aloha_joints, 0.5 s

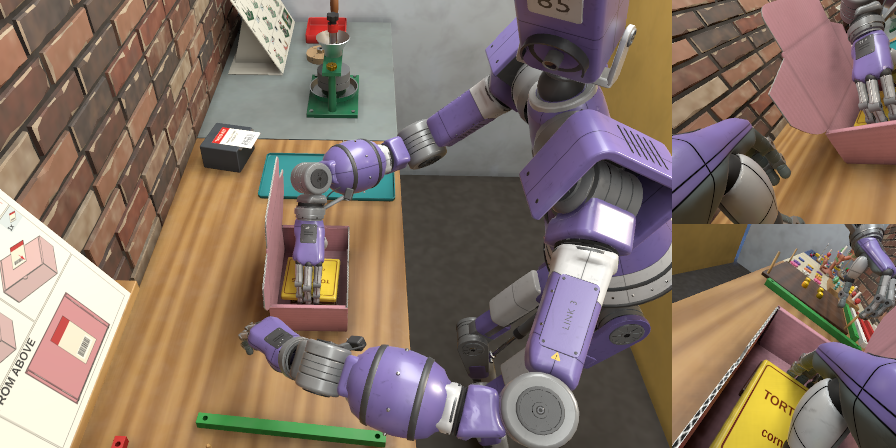R joints 59 16 -41 80 65 -75 -54, 485 5 811, 0 3 -100, 3 100 3, 96, tips 16 -20 119, 21 111 121, 4 110 123, -12 110 120. L joints 49 57 -32 92 93 -42 -41, 543 257 892, 22 -21 -95, -68 67 -31, 42, tips 15 -18 124, 21 -75 125, 4 -75 125, -12 -75 121. Torso joints 453. Base. Camera 395 828 1752, 4 -73 -69, -100 -4 -1
[0.856, 0.994, -0.556, 1.603, 1.624, -0.733, -0.718, 0.44, 0.015, -0.018, 0.124, 0.021, -0.075, 0.125, 0.004, -0.075, 0.125, -0.012, -0.075, 0.121, 1.030, 0.280, -0.722, 1.398, 1.132, -1.309, -0.943, 1.00, 0.016, -0.020, 0.119, 0.021, 0.111, 0.121, 0.004, 0.110, 0.123, -0.012, 0.110, 0.120, 0.453, 0.000, 0.000, 0.000]

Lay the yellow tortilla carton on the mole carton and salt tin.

[0.856, 0.994, -0.556, 1.603, 1.623, -0.733, -0.717, 0.44, 0.015, -0.018, 0.124, 0.021, -0.074, 0.125, 0.004, -0.076, 0.125, -0.012, -0.075, 0.121, 1.035, 0.285, -0.720, 1.417, 1.132, -1.321, -0.927, 1.00, 0.016, -0.022, 0.118, 0.021, 0.113, 0.120, 0.004, 0.112, 0.122, -0.012, 0.112, 0.119, 0.453, 0.000, 0.000, 0.000]
